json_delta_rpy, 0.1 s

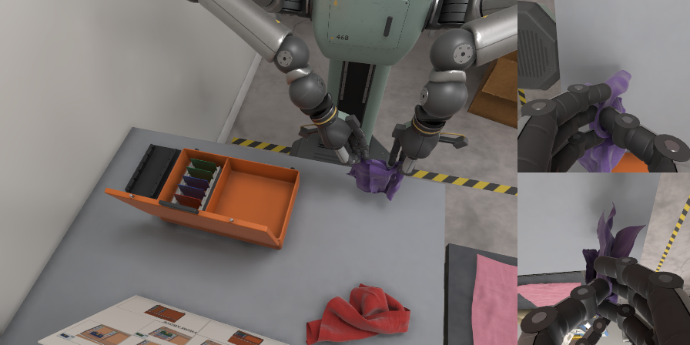R 498 47 175, 1 55 -83, -100 1 0, 0, tips 0 -4 143, 23 1 144, 0 12 148, -23 0 144. L 494 155 172, -1 -8 -100, 100 0 -1, 0, tips 0 5 142, 23 -3 144, 0 -12 147, -23 -4 144. Base. Camera 1040 26 896, -51 -23 -83, -29 95 -9

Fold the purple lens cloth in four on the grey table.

{"right": {"position": {"x": -1.7, "y": -0.1, "z": -5.2}, "rotation": {"roll": -1.4, "pitch": -0.1, "yaw": 0.0}}, "left": {"position": {"x": -1.8, "y": 0.1, "z": -5.5}, "rotation": {"roll": 0.1, "pitch": -0.2, "yaw": 0.0}}}
